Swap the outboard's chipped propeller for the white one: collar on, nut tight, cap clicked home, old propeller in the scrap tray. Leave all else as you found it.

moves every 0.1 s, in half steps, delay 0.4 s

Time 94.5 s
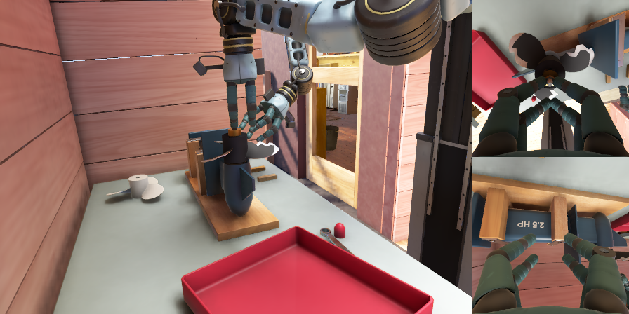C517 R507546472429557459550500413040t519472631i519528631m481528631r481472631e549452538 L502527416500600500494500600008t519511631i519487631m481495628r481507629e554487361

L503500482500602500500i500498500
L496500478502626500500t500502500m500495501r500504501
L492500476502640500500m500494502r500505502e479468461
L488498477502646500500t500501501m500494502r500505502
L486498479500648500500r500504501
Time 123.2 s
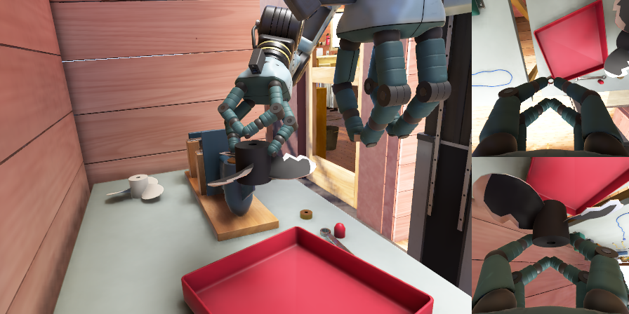C517 R504526360469571436590500456045t519471630i519532631m481505624r481495624e534501471 L534514325500600500480500598006t518512631i519489630m481495628r481505628e604465295

R542566467
R529542482
hold
R508508499
hold
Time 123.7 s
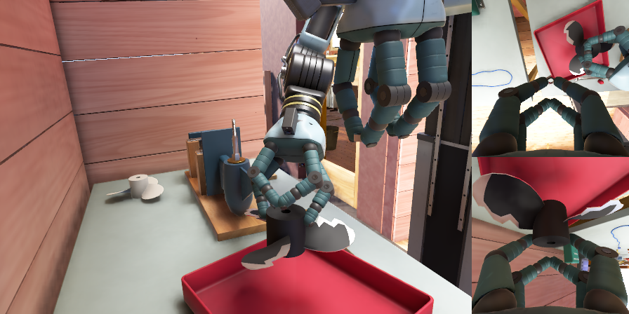C517 R513545345471571435592501460045t519471630i519532631m481505624r481495624e541503458 L534514325500600500480500598006t519512631i519489630m481495628r481505628e604465295

hold
hold
R502506504
R502516504
R502536504
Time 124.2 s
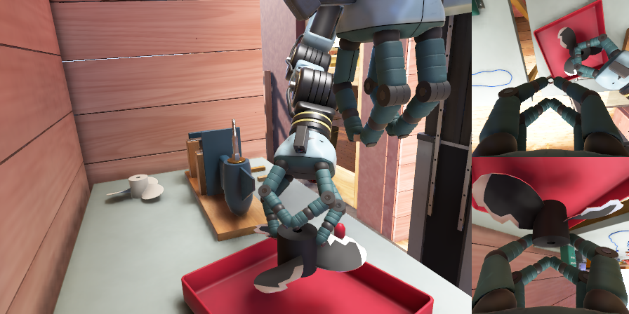C517 R516550343472571435592500461045t519471630i519532631m481505624r481495624e544504455 L534514325500600500480500598006t519512631i519489630m481495628r481505628e604465296

R502552504
R502564504
R502568504
R502560504
R502550506
R502534506e499494484
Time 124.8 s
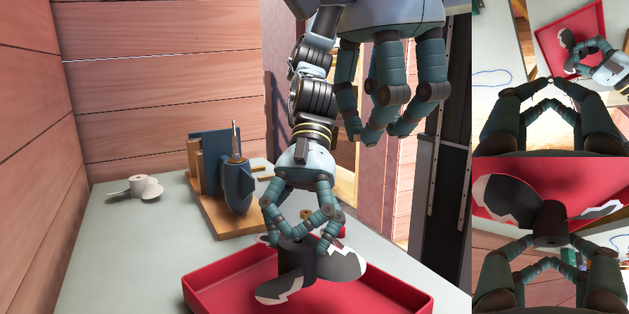C517 R516554343472571435592500461045t519471630i519532631m481505624r481495624e545504454 L534514325500600500480500598006t519512631i519489630m481495628r481505628e604465296

R502520506e493494488
Re491494493
hold
hold
hold
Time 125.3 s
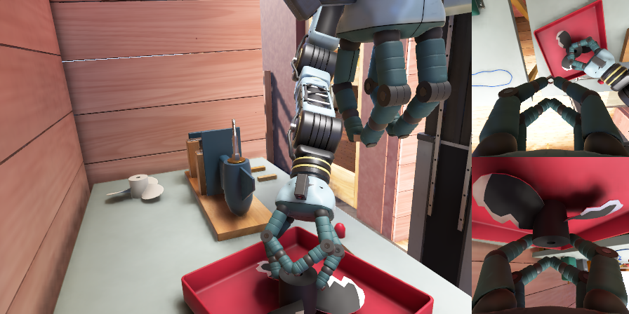C517 R516567343472571435592500461045t519471630i519532631m481505624r481495624e547504450 L534514325500600500480500598006t519512631i519489630m481495628r481505628e604465296

R502502506t500524493i500460483m500486491r500515492
R505502508t500508499i500485497m500495498r500505498
Rt500499500i500501500m500501500r500499500
R505500508t500497500i500503500m500503500r500497500
R502492506t500496500i500505500m500504500r500496500
R502480506t500487500i500515500m500526505r500475505
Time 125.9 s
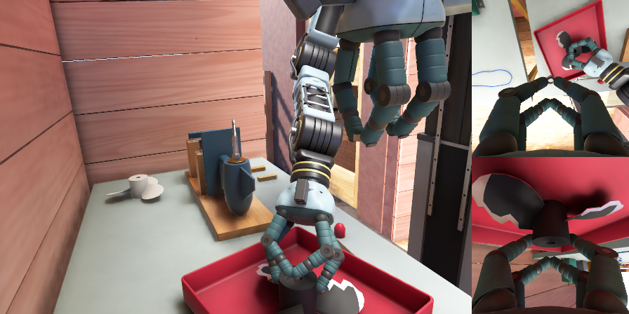C517 R516569344472571435592500461045t519471630i519532631m481505624r481495624e546503450 L534514325500600500480500598006t519512631i519489630m481495628r481505628e604465296

R503460508t500487500i500511500m500529506r500472506
R503444510t500494500i500504500m500526505r500475505
R505432512t500502500i500498500m500515502r500485502
R503424514m500508501r500492501
R496420522498504500500r500495500
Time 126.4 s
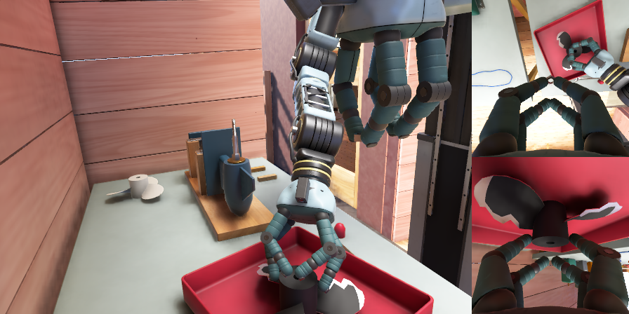C517 R516568344472571435592500461058t518463631i519538631m481513626r481487626e546503451 L534514325500600500480500598006t519512631i519489630m481495628r481505628e604465296

R484418533498508500500m500503500
R468416554500514500500
R453416574500518500500r500499500
R440416589500524500500
R435420597500526500500
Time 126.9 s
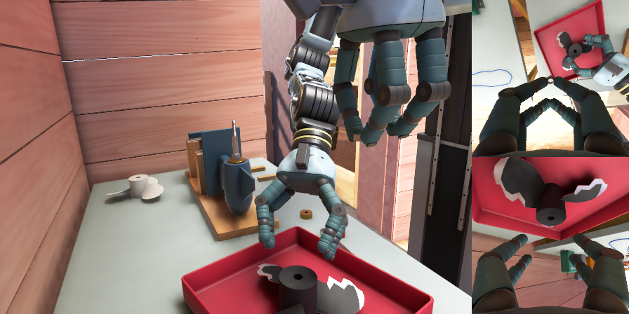C517 R517555347472571435592500460067t518459631i519542631m481539631r481461631e543504457 L534514325500600500480500598006t519512631i519489630m481495628r481505628e604465296

R429424603500528500500
R425430606500530500500
R424436608500532500500
R422442610500532500500
R420450614500532500500
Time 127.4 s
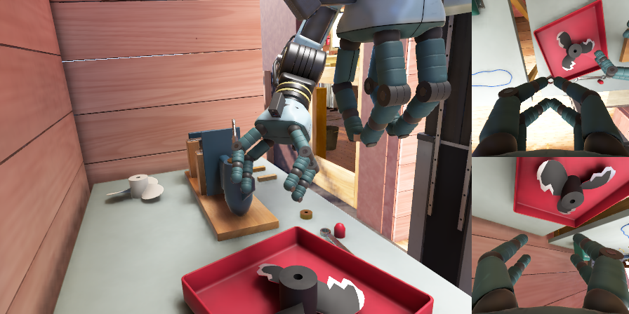C517 R508538361464571439586500449066t518459631i519542631m481541631r481459631e538504470 L534514325500600500480500598006t519512631i519489630m481495628r481505628e604465296

R418458616500532502500
R416468618502534502500
R416476618502534500500
R416486618500534500500
R414494620500534500500
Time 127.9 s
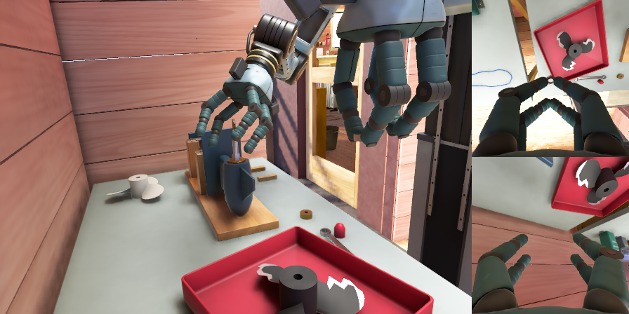C517 R492526382453571448574499433066t518459631i519542631m481541631r481459631e535501484 L534514325500600500480500598006t519512631i519489630m481495628r481505628e604465295

R416504620500534500500
R416512618502534500500e509484547 Li501526485
R418520616502534500500 Li501526485
R418530616502534500500 Li501526485
R420538614500534502500 Li501526485
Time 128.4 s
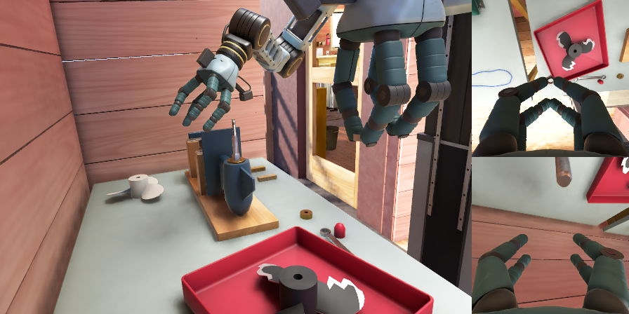C517 R475521406442571460557499418066t518459631i519542631m481541631r481459631e535496498 L534514325500600500480500598006t519512631i519489630m481495628r481505628e604465295

R422546614500532502500 Li501526485
R424554610500532500500 Lt499481490i501526485
R426560608502530500500 Li502526485
R427568606502530500500 Li502526485
R429574601500530500500 Lt500481491i502526485
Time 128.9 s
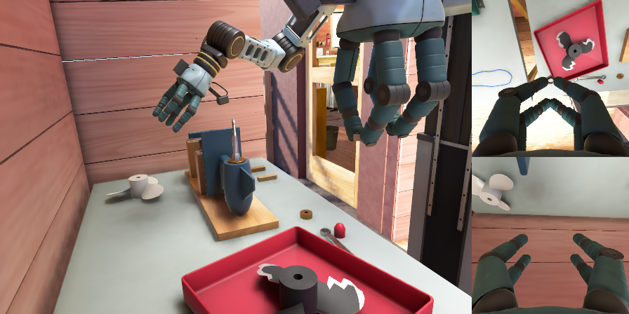C517 R458526430435572475536500407066t518459631i519542631m481541631r481459631e537493507 L534514325500600500480500598006t519512631i519489630m481495628r481505628e604465295

R433576597500528500500 Li502527485
R438574589500526500500 Li502527485
R453562572502520502500 Li501527485
R468546550502514502500 Li501527485
R482528529 Li501527485
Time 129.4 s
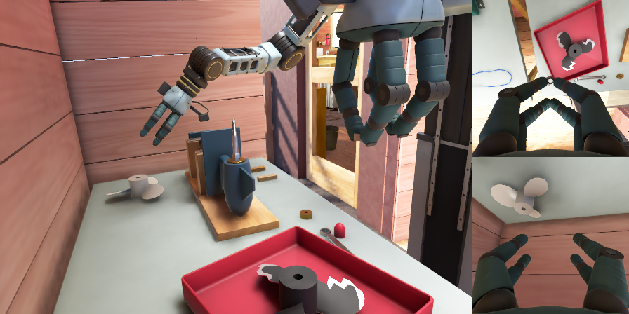C517 R442538452432572489516500401066t518459631i519541631m481541631r481459631e537492508 L534514325500600500480500598006t518511631i519489630m481495628r481505628e604465295

R493512513500504500500 Li501527485
Li501527485
R502500502500502500500 Li501527485
Li501527485
Li501527484
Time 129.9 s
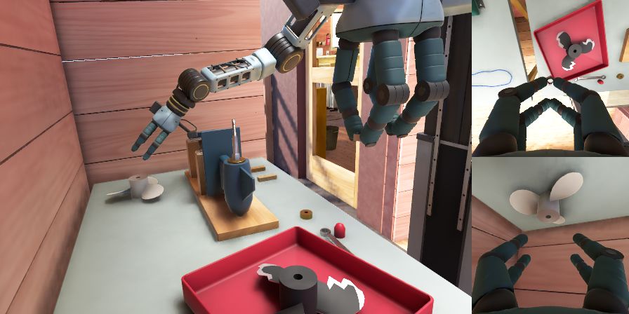C517 R432550466430572498503500400066t518459631i519541631m481541631r481459631e536494505 L534514325500600500480500598007t518511631i519488630m481495628r481505628e604465295

hold
R500502500
R496510500
R488524499
R480540499
R472552500
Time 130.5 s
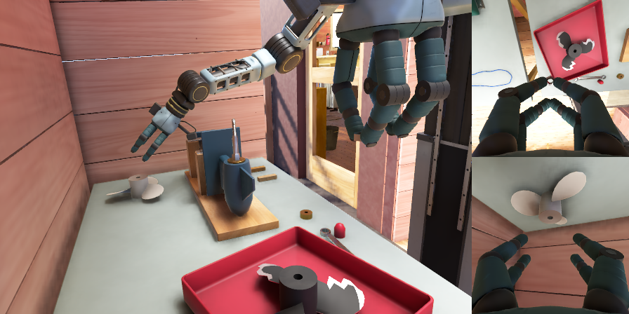C517 R432551466430572499502500400066t518459631i519541631m481541631r481459631e535494504 L534514325500600500480500598006t518511631i519489630m481495628r481505628e604465295

R468558500
R470558500
R474554500
R478546500
R480534499
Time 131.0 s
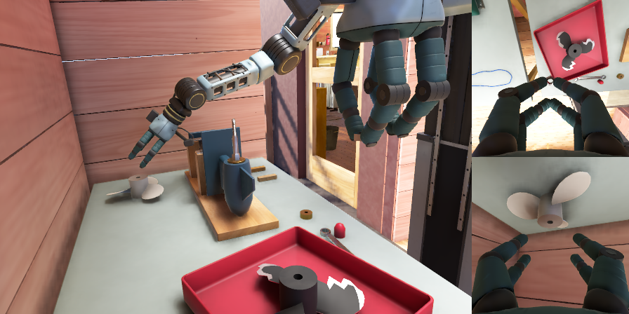C517 R430555466430572499502500400066t518459631i519541631m481541631r481459631e533495499 L534514325500600500480500598006t518511631i519489630m481495628r481505628e604465295

R486524499
R490514501
R496508502
hold
hold
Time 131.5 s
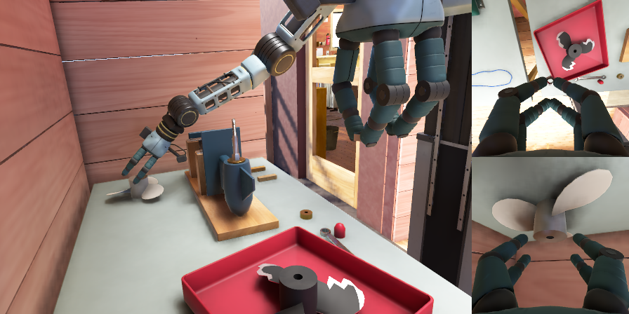C517 R423567466430572499502500400066t518459631i519541631m481541631r481459631e527494488 L534514325500600500480500598006t518511631i519489630m481495628r481505628e604465295

hold
Rt500512500i500489500m500488500r500512500
hold
Rt500512500i500489500m500488500r500512500
R502498500t500499500i500488500m500488500r500512500
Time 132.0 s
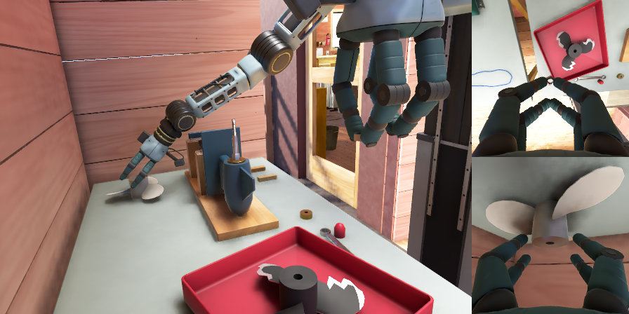C517 R421569466430572499502500400066t518459631i519541631m481541631r481459631e525493484 L534514325500600500480500598006t518511631i519489630m481495628r481505628e604465295

Rt500501500i500498499m500494500r500506500
Rt500514497i500480495m500483495r500516495
Rt500528491i500464486m500469486r500531486
Rt500536485i500452475m500461476r500539476
Rt500534486m500472482r500528482
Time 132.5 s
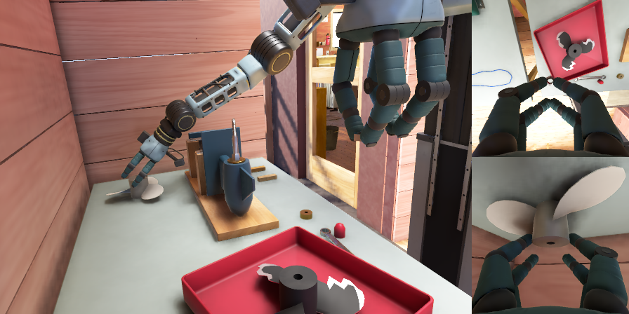C517 R421569466430572499502500400049t518467631i519532632m481526631r481474631e525493484 L534514325500600500480500598006t518511631i519489630m481495628r481505628e604465295

Rt500536485i500449472m500478485r500522485
Rm500478486r500522486
hold
hold
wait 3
R504496500
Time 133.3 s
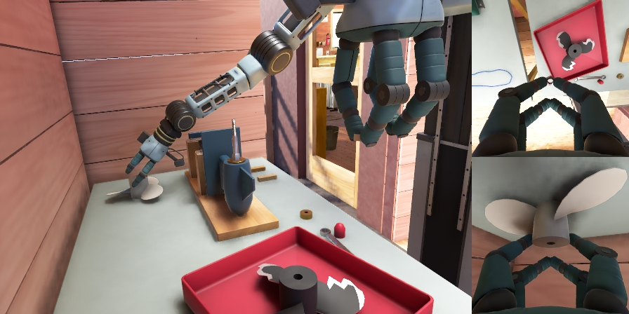C517 R421570466430572499502500400044t519471630i519532631m481505625r481495624e525493484 L534514325500600500480500598006t518511631i519489630m481495628r481505628e604465295

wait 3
R502490500
R502482500
R502464500
R504442498
R511418489500498500500
R519396479500496500500
R529386464500494500500
R538382449500492500500
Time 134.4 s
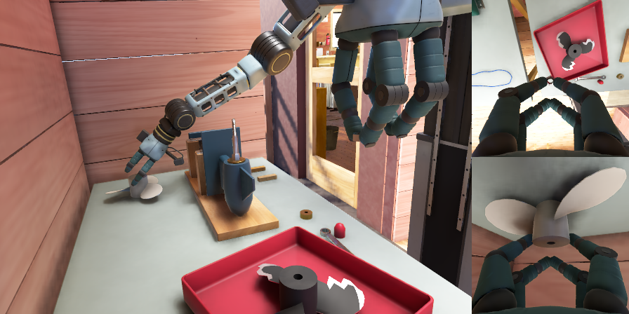C517 R421568466430572499501500400044t519471630i519532631m481505625r481495624e526494486 L534514325500600500480500598006t518511631i519489630m481495628r481505628e604465295

R548382438498490500500
R553384432498488500500
R557386430500486500500
R561388429500486500500
R565392429500486500500
